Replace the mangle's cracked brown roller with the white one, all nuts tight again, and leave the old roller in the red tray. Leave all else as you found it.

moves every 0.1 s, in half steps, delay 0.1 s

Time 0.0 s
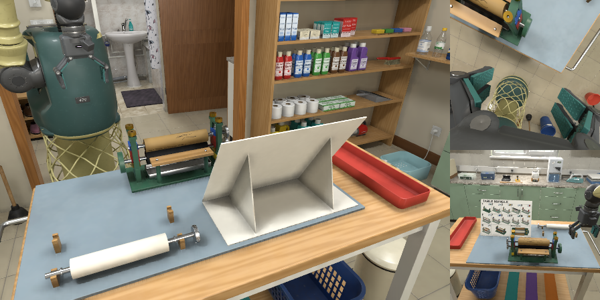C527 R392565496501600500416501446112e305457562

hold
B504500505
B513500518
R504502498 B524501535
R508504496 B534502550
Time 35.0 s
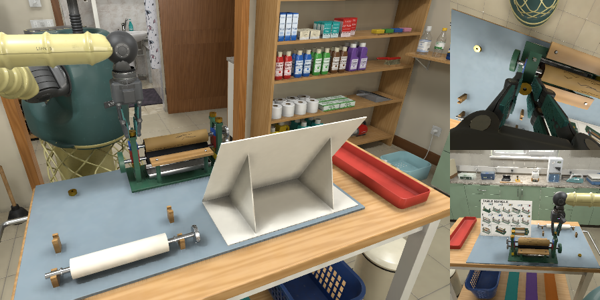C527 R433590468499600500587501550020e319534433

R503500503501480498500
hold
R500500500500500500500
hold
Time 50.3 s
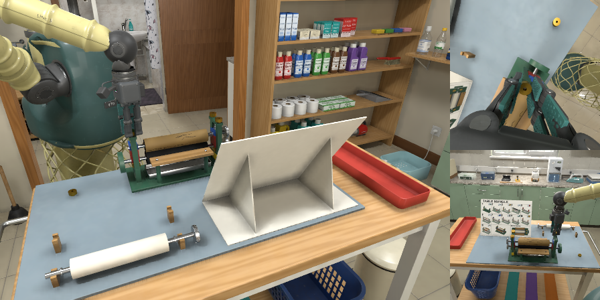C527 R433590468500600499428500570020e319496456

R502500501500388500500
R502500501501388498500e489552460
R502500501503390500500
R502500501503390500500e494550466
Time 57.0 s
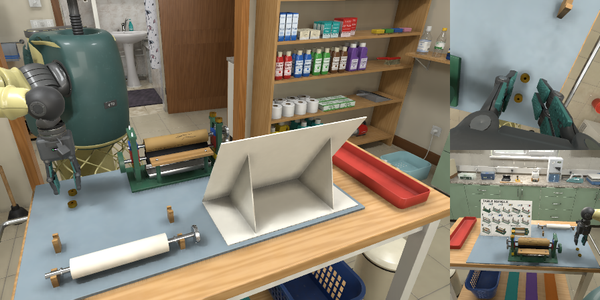C527 R392615437501600500408501460042e272555435

R520378520e526448503
R540390536502500501496e546432502
R565418560e569426498
R585446576e588424498
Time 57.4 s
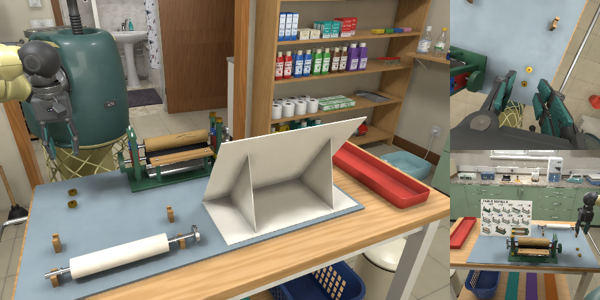C527 R398587442501600500408501460040e280541436

R593474586e597428500
R596490588500500500500e602434502
R597498590e607440506
R593502586e604448509
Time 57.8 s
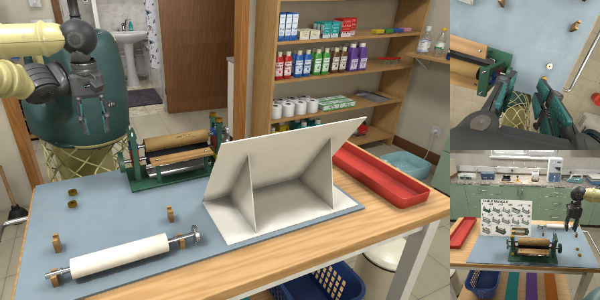C527 R415582458500600500408500460040e296530437

R571514568e583466507
R548524546e557484504
R523522522e527498499
R508514506e507504498
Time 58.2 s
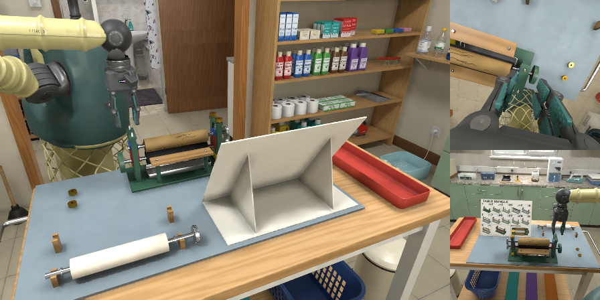C527 R430584473500600499408500460040e315521439

R502506501e500504497
Re498504499
hold
hold
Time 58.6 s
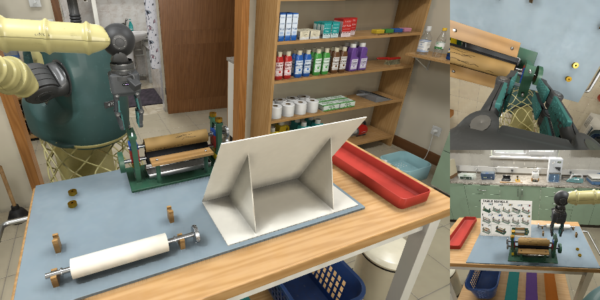C527 R431586474501600500408501460040e316522439

hold
hold
R497516500500500500496
R496530499
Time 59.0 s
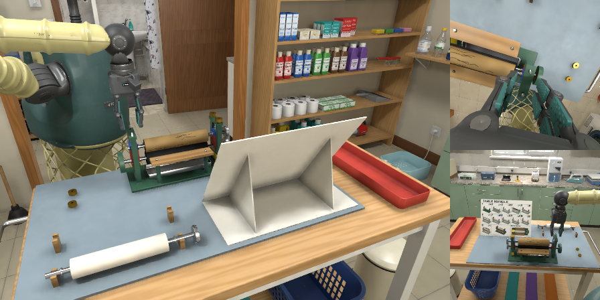C527 R431587474501600500408501460040e316522439

R497532497
R500526500
R500514503
hold
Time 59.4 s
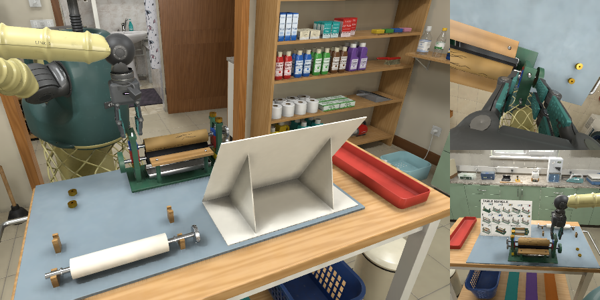C527 R430593474501600500408501460036e316524438

hold
R500500500500500500476
hold
hold
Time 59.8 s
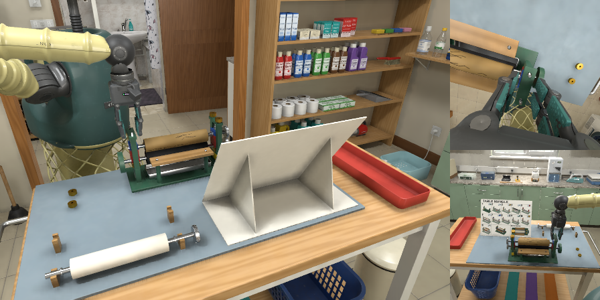C527 R430593474501600500408501460021e316524438

hold
hold
hold
R500480500e500498500
R498460499e495492503
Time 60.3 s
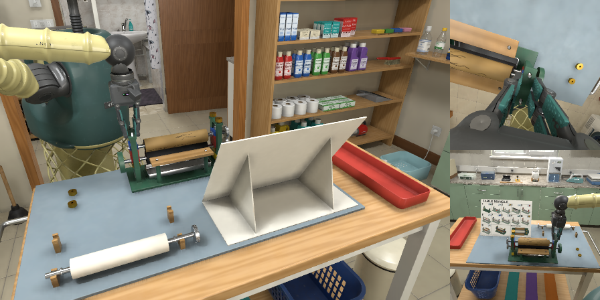C527 R430593474501600500408501460021e316524438

R487452494e481492505
R470458486e463500503
R436472467e429520498
R408490451e400540494
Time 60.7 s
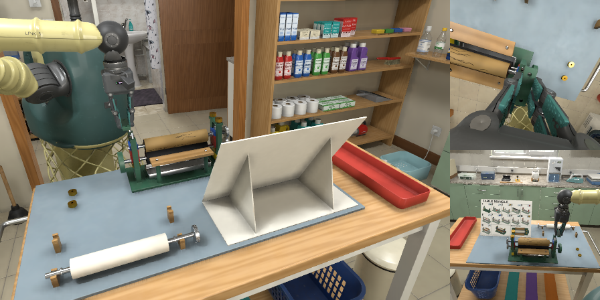C527 R423583470501600500408501460021e307524438

R397516445e389560493
R403540447e399568493
R427574462e423570493
R454600477e452562491
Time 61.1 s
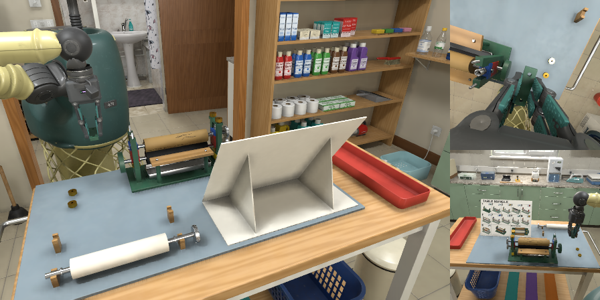C527 R404592459502600501408502460021e285538436

R478618489e478552489
R493622496e495542488
R496616502e505536488
R497608503e505536488
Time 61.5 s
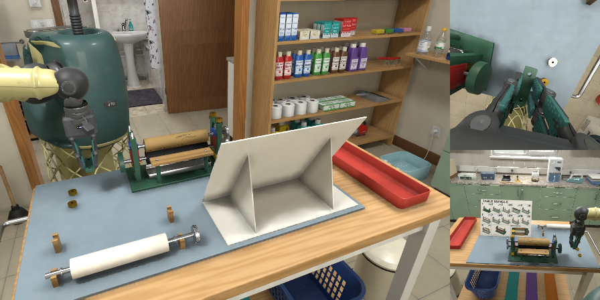C527 R401614457500600500408500460021e283546434

R500584503
R502558501
R502538501
R500528503498500499520
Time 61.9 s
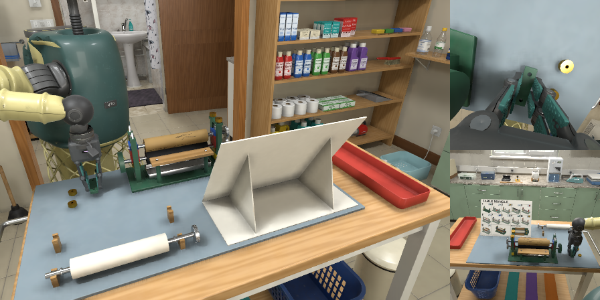C527 R401631457500600500408500460021e285552432

R499516502
hold
hold
hold
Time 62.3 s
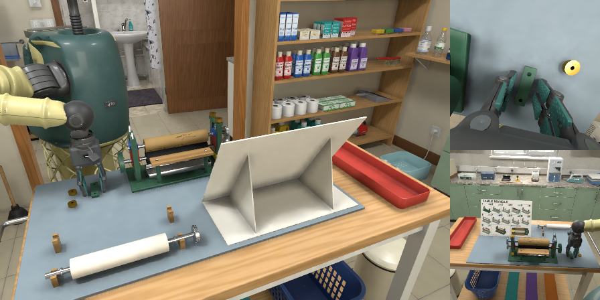C527 R401634457501600499408501460042e285553432

hold
R502468501
R502434501500500500503
R502408501500500500503e488480508
R502396501502500501497e489476509
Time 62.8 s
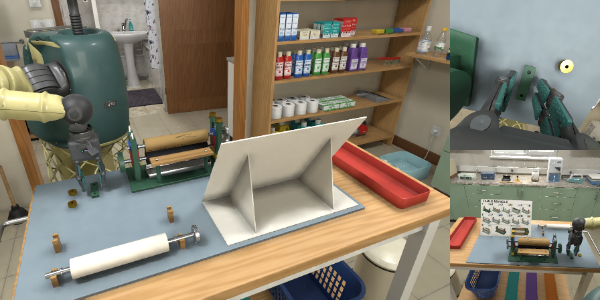C527 R401627457501600499408501460042e284550432

R501386498e493466512
R504376501500500500493e500460513
R514376509e514452512
R531384516e535440511
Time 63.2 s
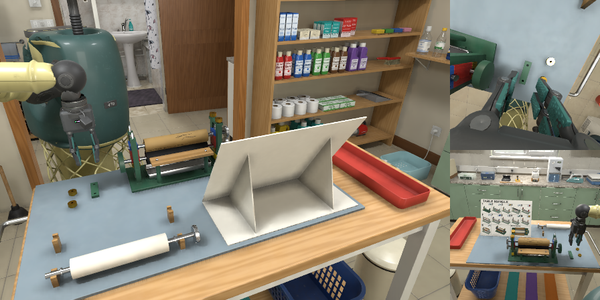C527 R401600457502600500408502460037e283542435

R561410530500500503500e567430507
R586436546e596424507
R604468556e614430507
R604492556500500500503e613444509
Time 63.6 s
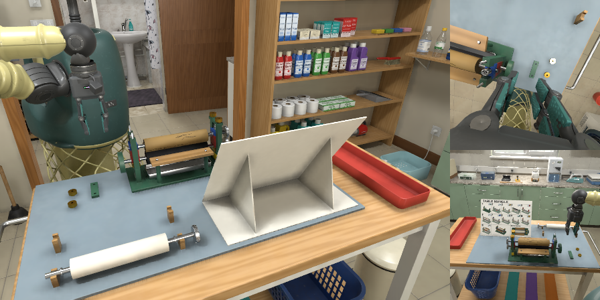C527 R415583465501600500408501460037e301526438

R580512544e589466507
R554524529500500497496e560486503
R525522513500500497500
R507514504
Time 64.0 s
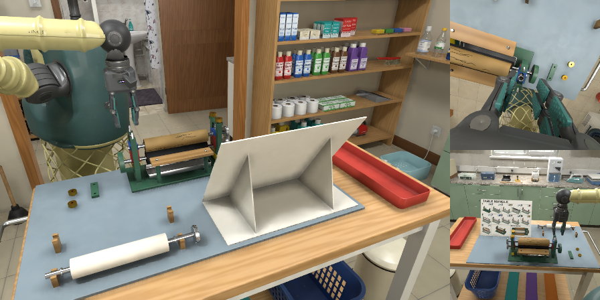C527 R429584473500600500408500460037e314521439

hold
hold
hold
R502526501500500500495
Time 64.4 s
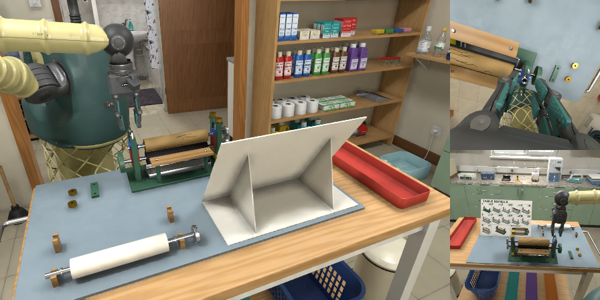C527 R430586474501600500408501460036e315522439

R503550503
R503560503e510522488
R502554501e507524488
R499546502e505518491
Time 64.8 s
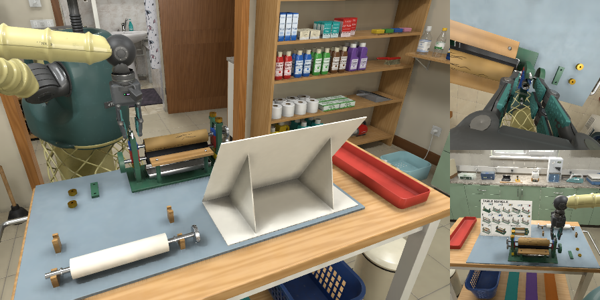C527 R431595474501600500408501460031e317524437

R499534502e504512495
R500518500
hold
hold
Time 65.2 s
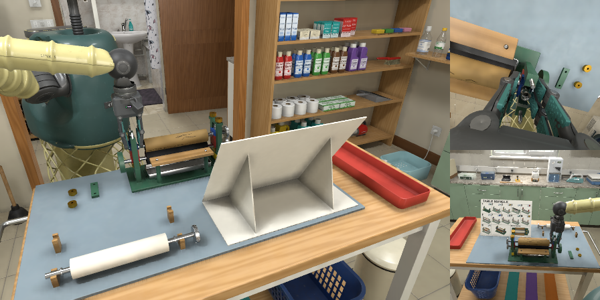C527 R431603474501600500408501460031e318527436

R500500503500500500484
hold
hold
hold
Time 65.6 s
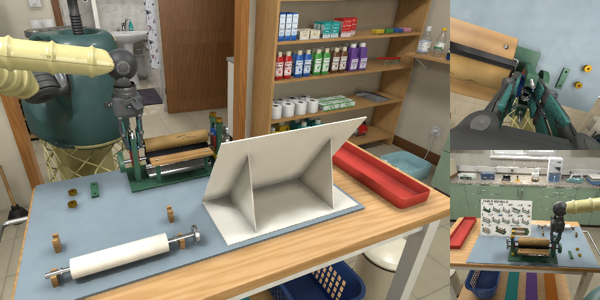C527 R431603474501600500408501460025e318527436

hold
hold
R502480501
R502458501
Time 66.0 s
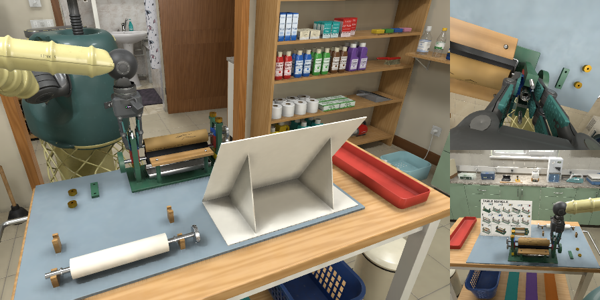C527 R431601474501600500408501460024e317526436

R502448501e494484508
R502450501e493488505
R503450500e495486506
R501448498e495484509
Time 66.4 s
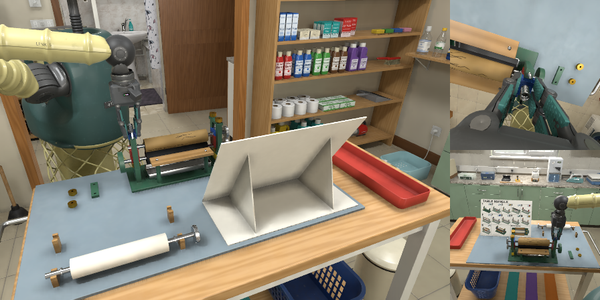C527 R431592474501600500408501460024e316524437

R492452485e482492506
R480462465e469502500
R461476431e447520495
R448492404e431536489
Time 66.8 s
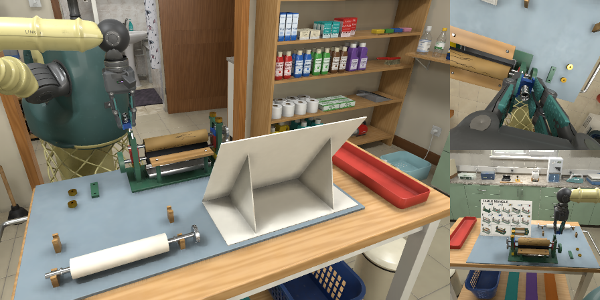C527 R427582466501600500408501460024e309524438

R440510392e427548488
R443530394e434550489
R454564415e448554487
R466594438e465554486
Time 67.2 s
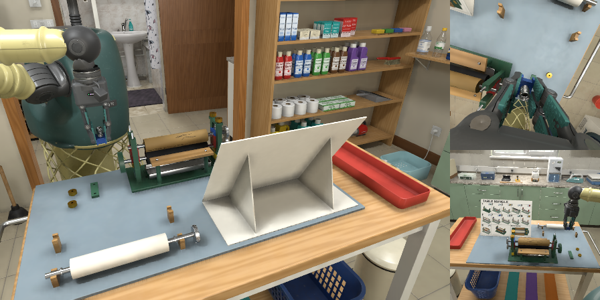C527 R415589444501600501408502460024e295535435

R480618465e480550486
R490626487e493546486
R498624499e503540487
R500616503e507536488
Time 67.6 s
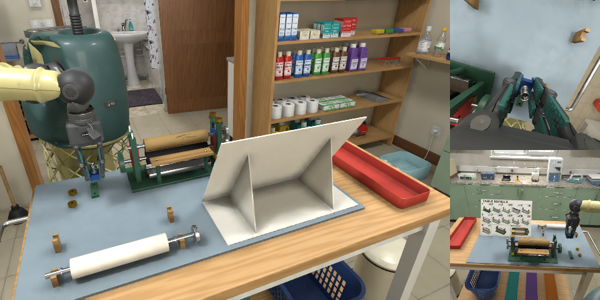C527 R413615438500600500408500460024e293545432

R500592503e508526491
R500564503e508518494
R502544504e507512495
R502532504500500500517e504512495
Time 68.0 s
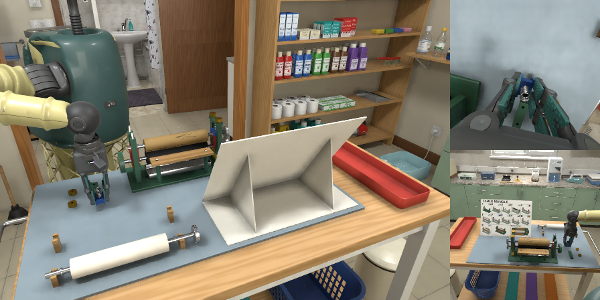C527 R412631439501600500408500460024e295549430

R500516503
R499506502
hold
hold
